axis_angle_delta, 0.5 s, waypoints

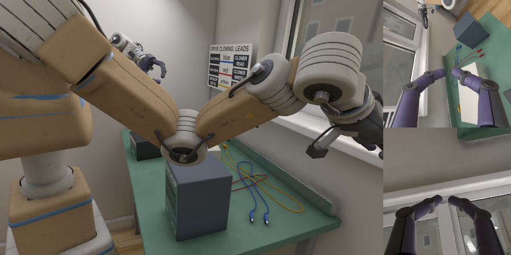R 489 -561 295, 80 -15 -58, 32 92 21, 9, tips 0 -16 144, 0 9 143. L 416 109 349, 10 -91 -39, -56 27 -78, 10, tips 0 16 144, 0 -10 143. Base. Camera 6 -649 446, 57 76 -33, 81 -59 4

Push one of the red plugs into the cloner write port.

right position: 2.1 12.3 -3.0; rotation: -0.70 0.37 0.61 48.6; gripper: 2.2; thumb: 0.0 -0.4 0.3; index: 0.0 0.9 0.3
left position: 0.8 -1.2 -1.1; rotation: 0.25 -0.85 -0.47 16.4; gripper: 2.8; thumb: 0.0 0.6 0.2; index: 0.0 -1.2 0.4
base: 0.0 0.0 0.0
